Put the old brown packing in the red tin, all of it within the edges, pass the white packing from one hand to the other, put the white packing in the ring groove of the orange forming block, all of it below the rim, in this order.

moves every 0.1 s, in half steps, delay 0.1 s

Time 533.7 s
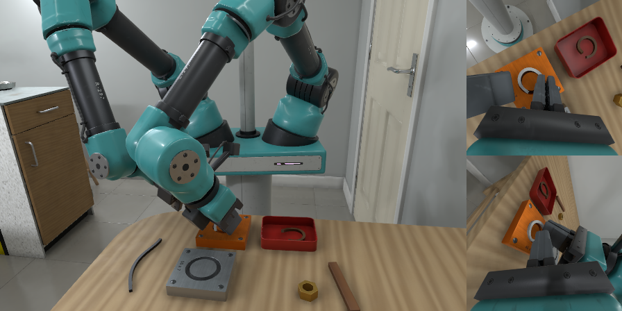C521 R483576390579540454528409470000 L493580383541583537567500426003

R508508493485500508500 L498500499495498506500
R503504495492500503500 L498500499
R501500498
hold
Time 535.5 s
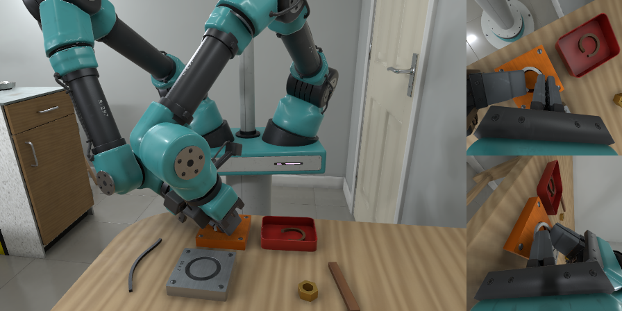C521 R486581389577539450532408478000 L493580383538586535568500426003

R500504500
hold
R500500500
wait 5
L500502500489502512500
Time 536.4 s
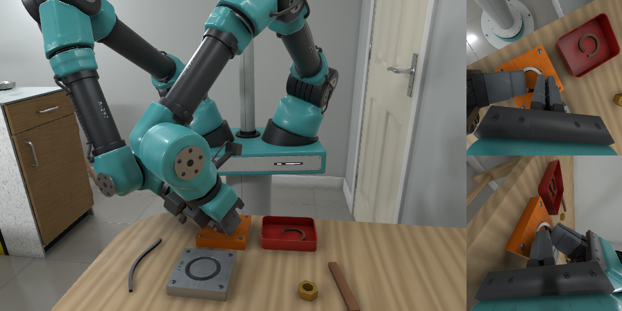C521 R486582388577539450532408478000 L493580383538586535568500426003

L501504503479504523500
L501502503476506528500
L501504503477506526500
L502502501477508526500
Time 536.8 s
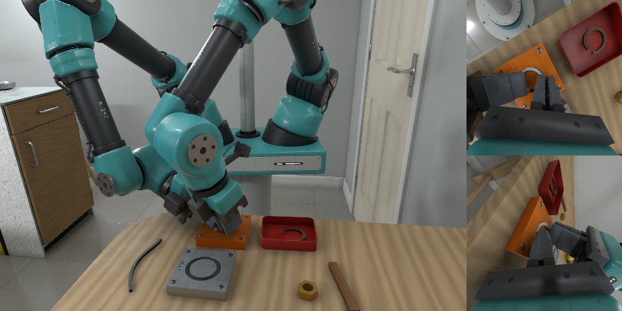C521 R486582388577539450532408478000 L493581383527593523565500424003

L499502502480510526500
L499502502483512523500
L500502500484514521500
L500502500488514519500
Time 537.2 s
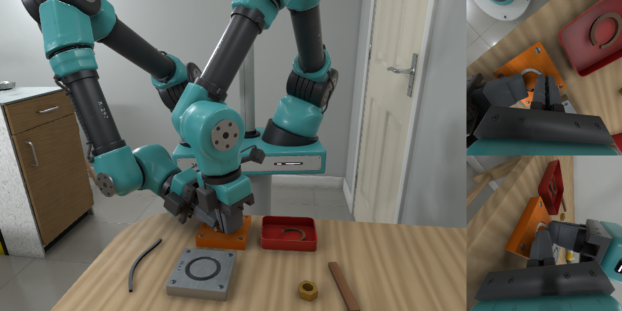C521 R486582389577539450532408478000 L493582383510599507560500420003

L500502500490514515500
L500502500492516511500
L502502501496516507500
L500502500499518502500
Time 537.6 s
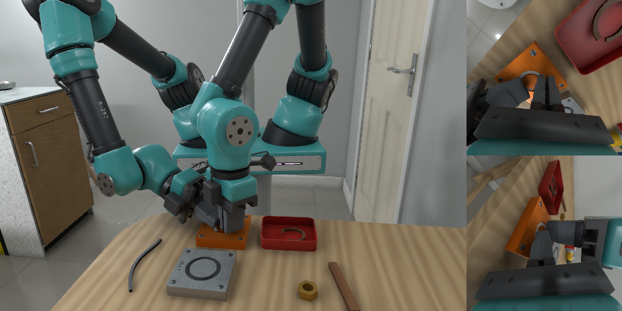C521 R486582389577539450532408478000 L493582383498600499550500413003

L500502500500522500500
L501500498500528500500
L501502498500532500500
L499502497501534498500
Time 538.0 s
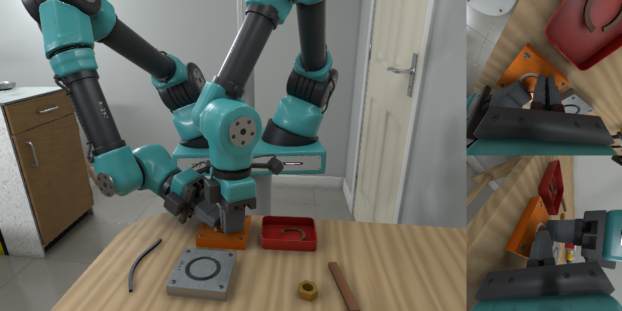C521 R486582389577539450533408478000 L493583383497600499534500406003

L499502497501536498500
L499500497501540498500
L500500496501540498500
L498500495499540497500
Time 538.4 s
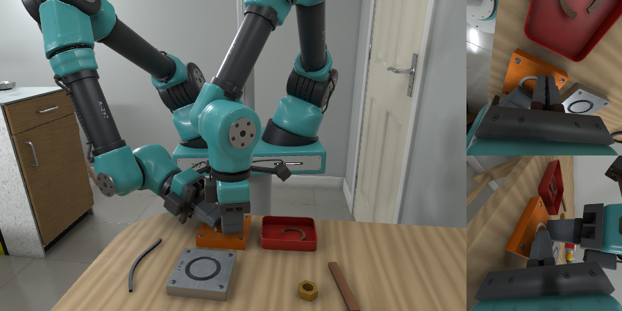C521 R486582388577539450532408478000 L493583383498600500508500400003

L497502496498538499500
L497502496498534499500
L500502496498532499500
L499500497498528499500
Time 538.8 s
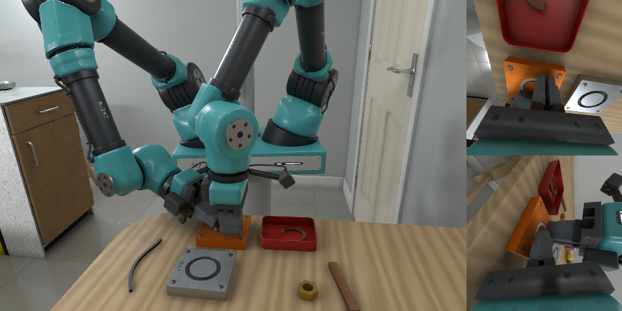C521 R486582389577539450532408478000 L493583382499600500479500402003

L499500497500522500500
L499500497500516500500
L500502496500512500500
L499502497498508499500
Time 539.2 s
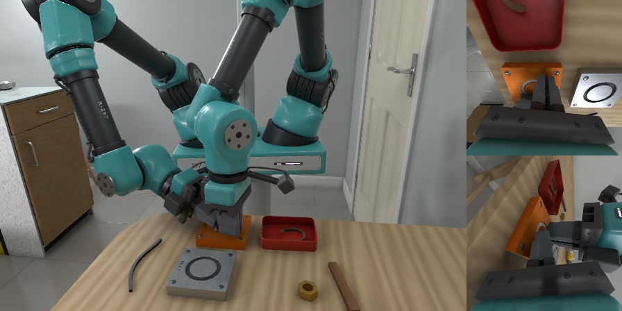C521 R486582389577539450532408478000 L492583382500600501462500407003

L501500498
hold
L501500498500498500500
hold
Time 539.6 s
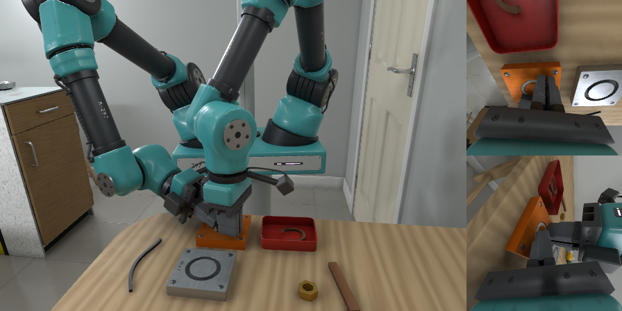C521 R486582389577539450532408478000 L492583382500600500459500409003

hold
L501500498500498500518
hold
L501502498
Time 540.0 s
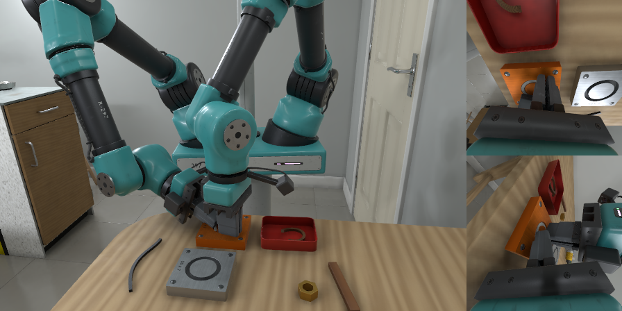C521 R486582388577539450532408478000 L492583382500600500459500409007

hold
hold
hold
L499500497
L498500495
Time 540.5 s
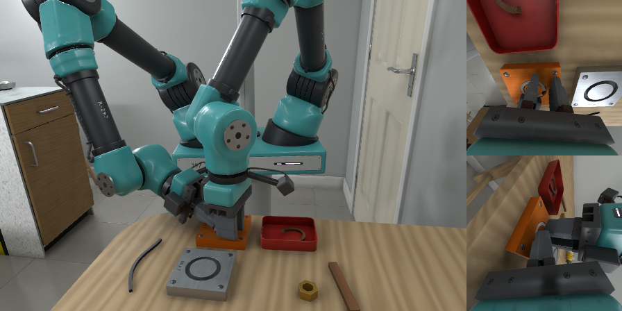C521 R486582388577539450532408478000 L492583381500600500460500408021

L497502496
hold
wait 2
R500498500 L500498500
R498494499 L500496500
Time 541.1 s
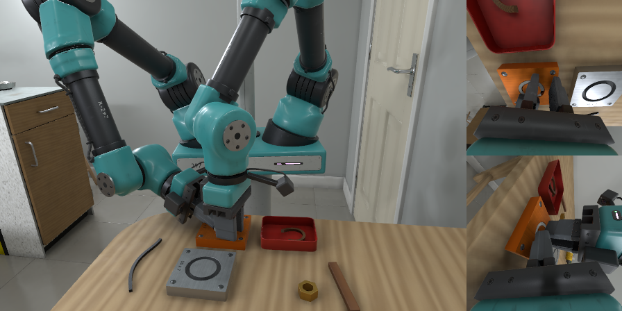C521 R486582388577539450532408478000 L492583381500600500460500408021

R496492498500504500500 L500492500
R491492495500510500500 L500488500
R482494491500522500500 L500486500
R476496485500532500500 L498488499
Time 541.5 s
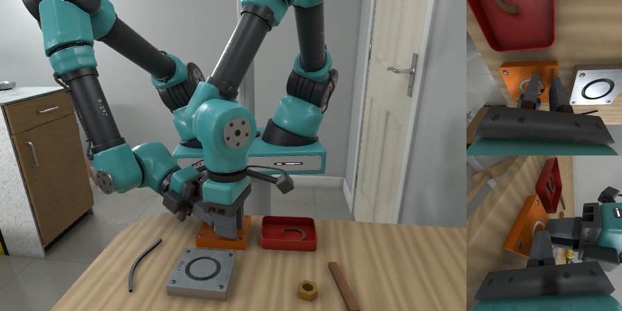C521 R485580388575539447532408477000 L492582381500600500460500408021

R473498486500534500500 L498490499
R470500484500536500500 L500494500
R470500484500536500500
R472500485500536500500
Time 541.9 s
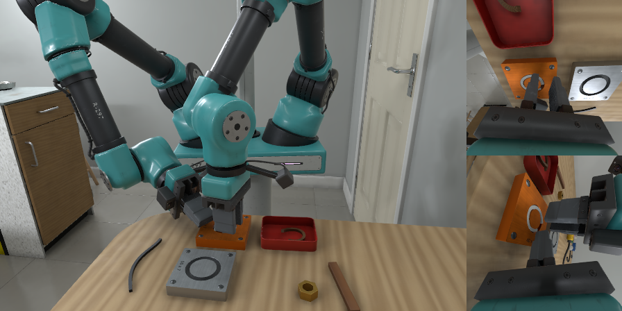C521 R479580385560539430525408470000 L492580381500600500460500408021

R476500490499528502500 L501498498
R481500492499520502500
R491500495500512500500 L500500500
hold
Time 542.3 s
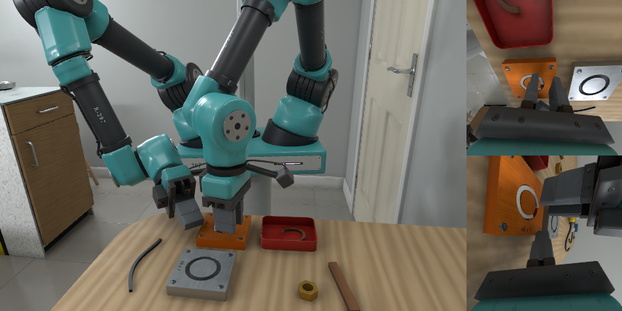C521 R474580382543539419519408465000 L492579381500600500460500408021

hold
R500498500
L502500501501500498478
R501500503 L501498503505494494500
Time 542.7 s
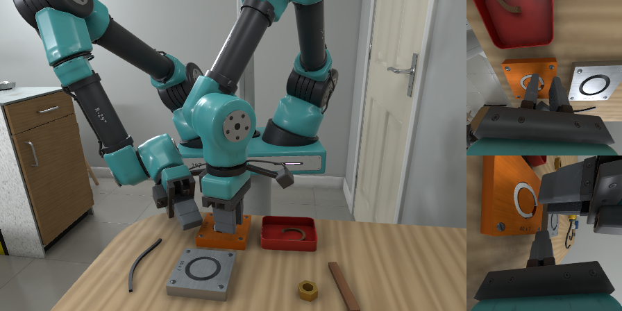C521 R473580382542539418518408465000 L492579381500600500460500408021

R501500507 L503498504512486490500
R499500511 L502496505517478484500
R499500515 L503496508522472480500
R500502521 L502496510525468479500
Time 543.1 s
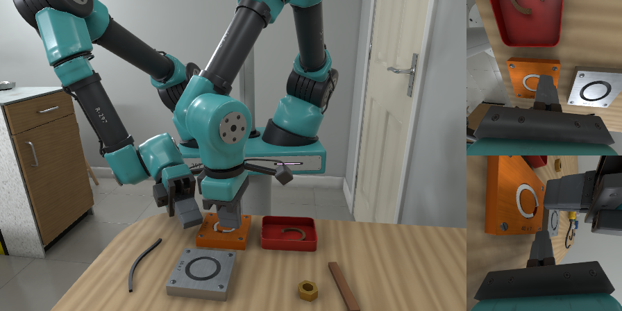C521 R473580383542539418518408465000 L493579381507599509469510405000

R502502522 L503496508525468479500
R500502521 L501498507525468479500
R500502521 L500498504525470479500
R499502520 L500498504526470480500
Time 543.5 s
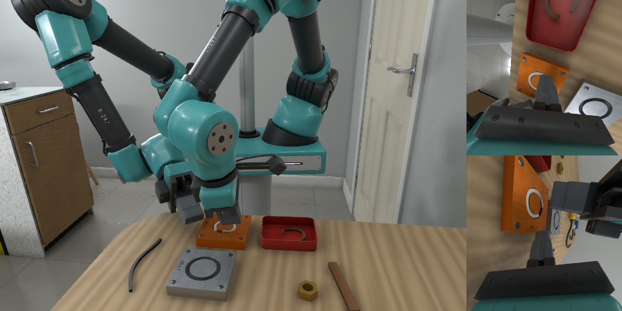C521 R474580388542539418518408465000 L493578383517594529495530405000

R500500518 L499498506526468480500
R502500513 L500500504525468479500
R501502507 L498500504525470477500
R500502504 L496502503525470477500
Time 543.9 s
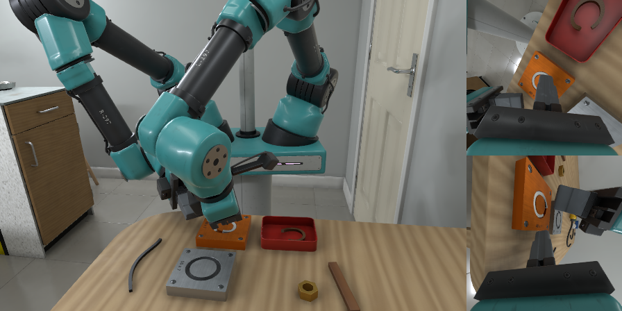C521 R474580391542539418518408465000 L493577384522584550523546414000

L495502502525470479500
L497502501524470481500
L497502501522474484500
L497502501516480486500
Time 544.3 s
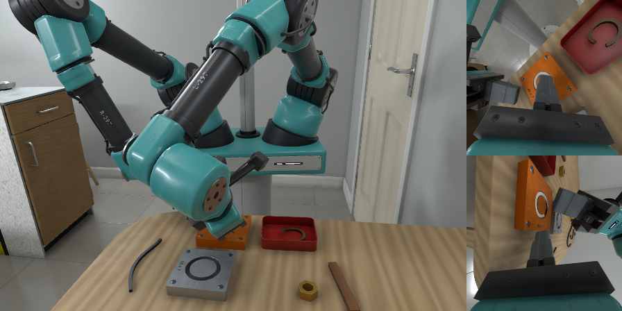C521 R474580392542539418518408465000 L492577385520569569549554432000

L497502501512486490500
L497500501506492497500
hold
L500500500
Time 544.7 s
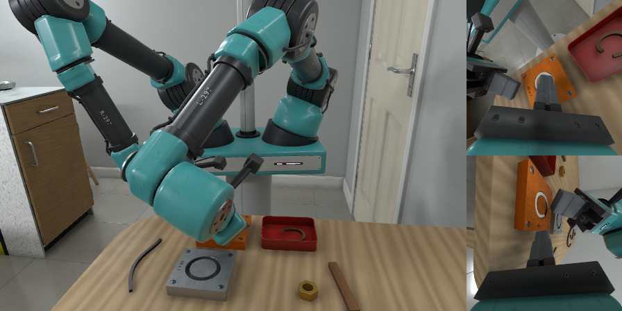C521 R474580392542539418518408465000 L491578385517561578560556443000

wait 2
L502502501
L504504502
L502506501
L500506500
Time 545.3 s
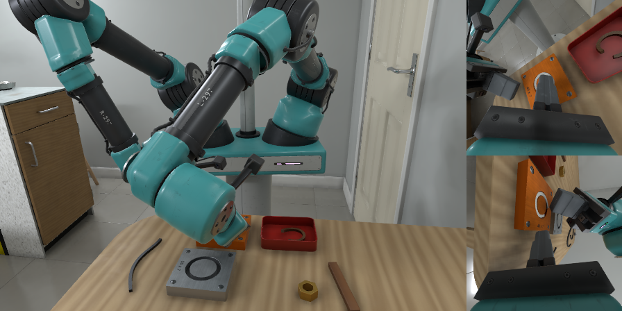C521 R474580392542539418518408465000 L492578385517561578560556443000

L500506500
L501504498
L500504500
L500504500
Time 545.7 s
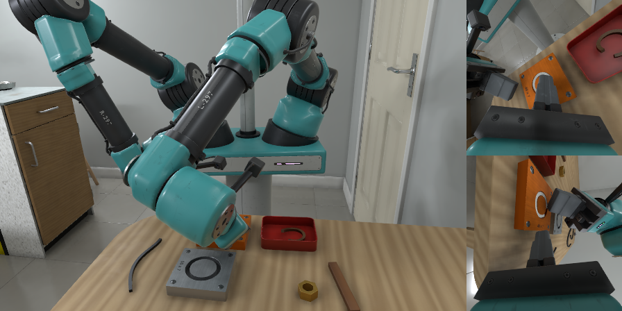C521 R474580392542539418518408465000 L492579385517561578560556443000

hold
L500502500
L500504500
hold
L500500500
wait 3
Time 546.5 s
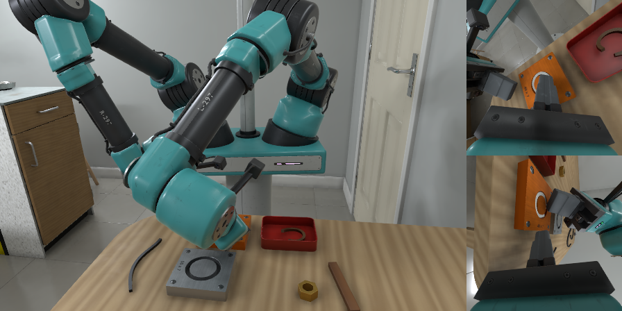C521 R474580392542539418518408465000 L492580385517561578560556443000

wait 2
L500498500
L500496500498500499500
L500492500
L500490500
L500492500
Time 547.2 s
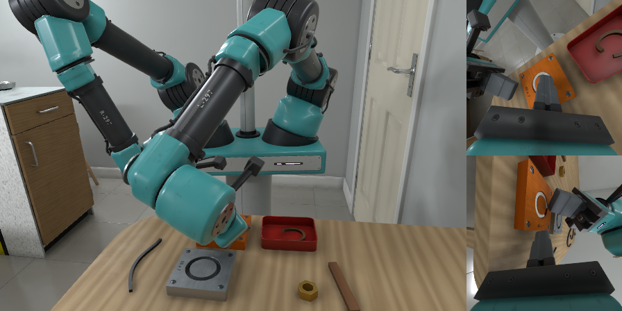C521 R474580392542539418518408465000 L492579385517561577560556443000

L500494500
L500496500
hold
hold
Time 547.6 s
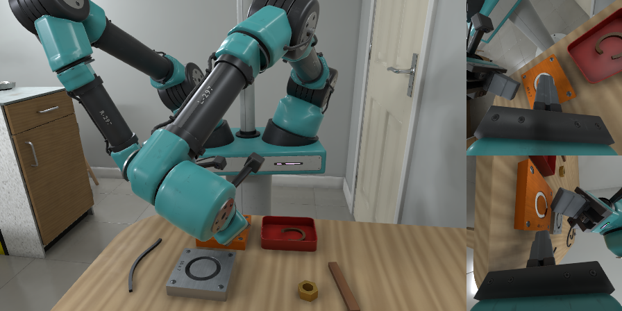C521 R474580392542539418518408465000 L492577385517561577560556443000

L502504501
L504508502
L504508502
L502508501
L500508500
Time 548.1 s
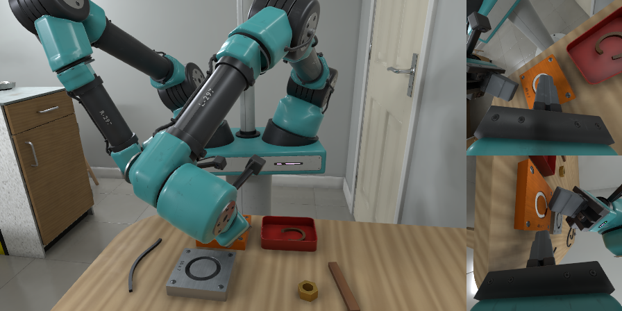C521 R474580392542539418518408465000 L492579385517561577560556443000

hold
L500502500
L500504500
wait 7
L499502502
L499500502
hold
L500498500
L500496500
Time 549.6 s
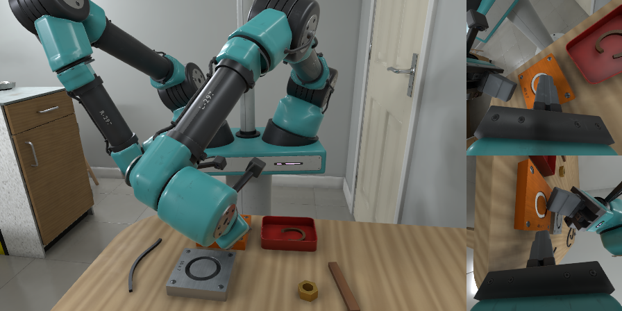C521 R474580392542539418518408465000 L492580385517561577560556443000

L500494500
L500492500
L500492500
L500492500
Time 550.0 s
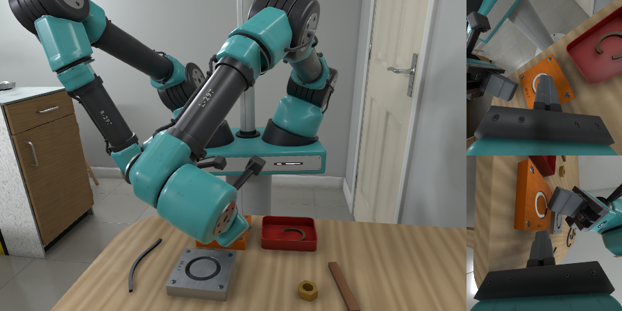C521 R474580392542539418518408465000 L492579385517561577560556443000

hold
hold
hold
R500486500499500502500 L500488500495500502500
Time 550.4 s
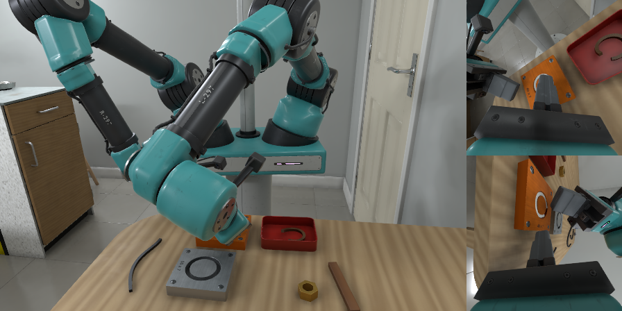C521 R474580392542539418518408465000 L492577385517561577560556443000

R498470499499500506500 L501472498487500502500
R496454500498498508500 L506454497478500504500
R491442500497498510540 L513446493469500507540
R485436499495498513540 L523440491462500507540
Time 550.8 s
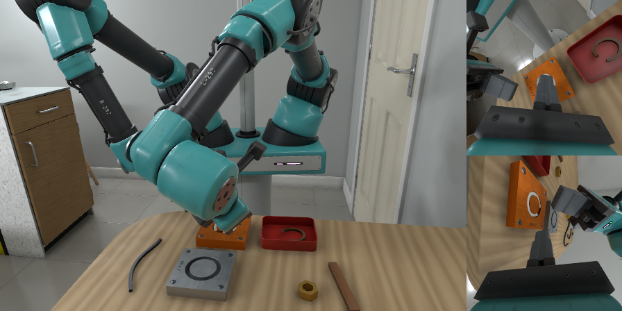C521 R473575392541540418521409466000 L493572385516568571559551438000

R479436498497498514540 L530442491462500507540
R471440499497498514540 L540444489462500507540
R467446498497498514540 L549450488462500507540
R459450497497498514540 L561452487461502506540
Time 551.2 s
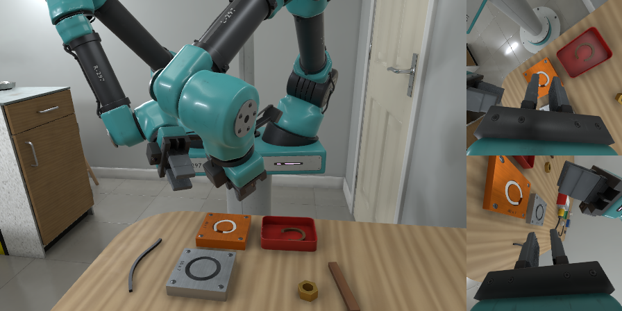C521 R469561392538542417531410468027 L499560383511586550557536426025

R455454495496498512540 L568458486462502507540
R448460495495498513540 L580464485462500507540
R444466495497498514540 L588470483462500507540
R442472494498498512500 L590474484465500506533
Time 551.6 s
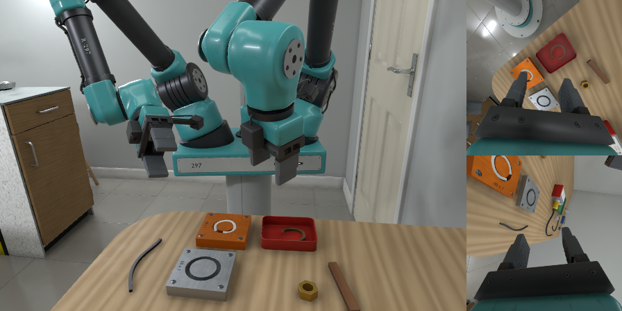C521 R459551391534544417541413471063 L514551380506597523555516418061

R446480494497500510500 L583480487469500507500
R457486496498500508500 L566486490475500505500
R468492497499500506500 L547492493483500502500
R483496498 L524496497
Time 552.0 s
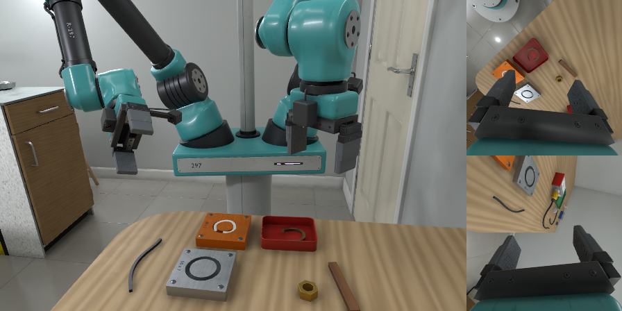C521 R448546391532545416548416473094 L532546377501600500554499416094

hold
R500500500 L501500498
hold
L500500500
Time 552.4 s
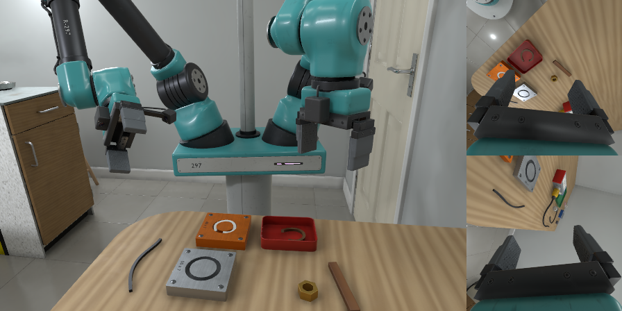C521 R445546391531545416549417473094 L535546376501600497554497416094

hold
hold
hold
hold
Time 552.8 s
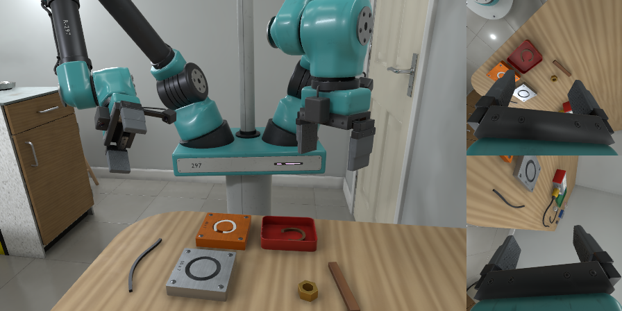C521 R445546390531545416549417473094 L535546376501600497554497416094

hold
hold
hold
